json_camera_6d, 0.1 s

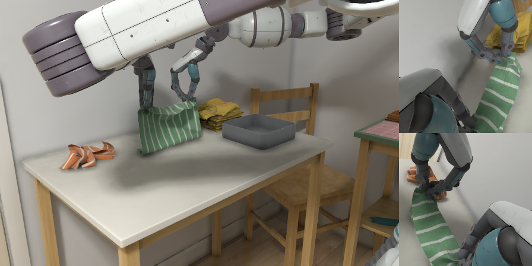R -43 -132 1284, 10 95 28, -98 4 20, 0, tips 22 51 152, 29 70 154, 5 68 153. L -168 -97 1170, 1 98 22, 12 22 -97, 0, tips 21 -52 151, 29 -69 154, 6 -67 152. Camera 439, 0 -95 -30
{"right": {"position": [-0.043, -0.132, 1.284], "rotation": [-0.183, 0.296, -0.938, -0.978, 0.039, 0.203], "gripper": 0.000, "thumb": [0.022, 0.051, 0.152], "index": [0.029, 0.070, 0.154], "middle": [0.005, 0.068, 0.153]}, "left": {"position": [-0.168, -0.097, 1.170], "rotation": [0.992, -0.033, 0.120, 0.124, 0.216, -0.968], "gripper": 0.000, "thumb": [0.021, -0.052, 0.151], "index": [0.029, -0.069, 0.154], "middle": [0.006, -0.067, 0.152]}}

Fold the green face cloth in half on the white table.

{"right": {"position": [-0.032, -0.112, 1.278], "rotation": [-0.183, 0.296, -0.938, -0.978, 0.039, 0.203], "gripper": 0.000, "thumb": [0.023, 0.062, 0.148], "index": [0.029, 0.061, 0.151], "middle": [0.006, 0.067, 0.152]}, "left": {"position": [-0.158, -0.077, 1.164], "rotation": [0.992, -0.034, 0.120, 0.125, 0.216, -0.968], "gripper": 0.000, "thumb": [0.023, -0.063, 0.147], "index": [0.029, -0.060, 0.151], "middle": [0.006, -0.066, 0.152]}}
